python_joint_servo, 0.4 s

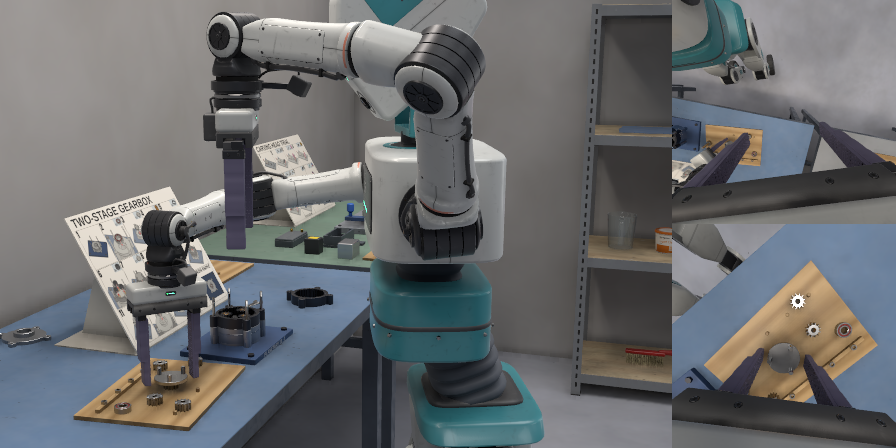R joints 81 9 -87 76 -99 89 -47, 488 0 884, 0 0 -100, 91 42 0, 74. L joints -6 134 35 108 -40 95 -143, 336 285 1201, 0 0 -100, 0 100 0, 128. Torso joints 372. Base. Camera 235 1485 1450, -2 -98 -20, -100 2 0
right.servo_j([1.418, 0.154, -1.523, 1.335, -1.721, 1.562, -0.827])
right.gripper.move(0.074)
left.servo_j([-0.112, 2.347, 0.612, 1.883, -0.704, 1.657, -2.492])
left.gripper.move(0.128)
torso.move(0.372)
base.move(0.000, 0.000, 0.000)

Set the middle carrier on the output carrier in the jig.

right.servo_j([1.418, 0.154, -1.524, 1.336, -1.722, 1.562, -0.827])
right.gripper.move(0.047)
